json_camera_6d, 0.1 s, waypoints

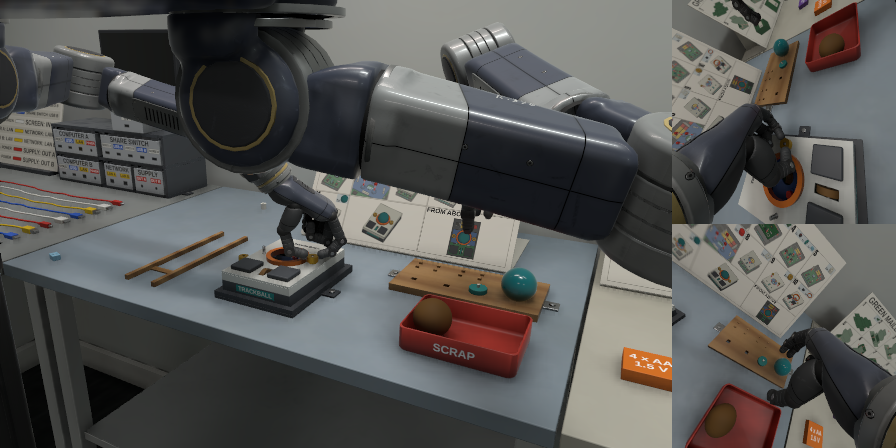R 194 -12 758, -1 95 32, 47 -28 84, 63, tips 15 8 124, 24 85 125, 7 86 126, -10 40 66, -21 40 59. L -37 58 875, -1 95 31, -99 3 -11, 6, tips 18 -32 106, 18 -61 108, 6 -45 63, -10 -42 56, -22 -42 51. Base. Camera 382, 0 -95 -32
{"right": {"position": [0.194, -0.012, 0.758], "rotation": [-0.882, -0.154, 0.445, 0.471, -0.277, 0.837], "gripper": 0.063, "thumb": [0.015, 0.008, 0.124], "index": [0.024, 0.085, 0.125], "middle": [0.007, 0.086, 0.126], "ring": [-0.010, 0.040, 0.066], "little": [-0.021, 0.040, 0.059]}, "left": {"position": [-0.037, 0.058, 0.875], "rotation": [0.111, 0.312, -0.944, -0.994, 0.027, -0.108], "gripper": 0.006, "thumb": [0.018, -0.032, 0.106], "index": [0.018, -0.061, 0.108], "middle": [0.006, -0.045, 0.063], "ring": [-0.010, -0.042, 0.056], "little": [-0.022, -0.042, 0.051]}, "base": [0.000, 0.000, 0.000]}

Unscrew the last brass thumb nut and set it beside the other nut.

{"right": {"position": [0.194, -0.012, 0.758], "rotation": [-0.880, -0.155, 0.449, 0.475, -0.277, 0.835], "gripper": 0.063, "thumb": [0.015, 0.008, 0.124], "index": [0.024, 0.085, 0.125], "middle": [0.007, 0.086, 0.126], "ring": [-0.010, 0.041, 0.065], "little": [-0.022, 0.039, 0.059]}, "left": {"position": [-0.039, 0.059, 0.875], "rotation": [0.448, 0.286, -0.847, -0.894, 0.133, -0.428], "gripper": 0.000, "thumb": [0.019, -0.037, 0.104], "index": [0.019, -0.055, 0.106], "middle": [0.007, -0.044, 0.063], "ring": [-0.010, -0.042, 0.056], "little": [-0.021, -0.042, 0.051]}, "base": [0.001, 0.000, 0.000]}
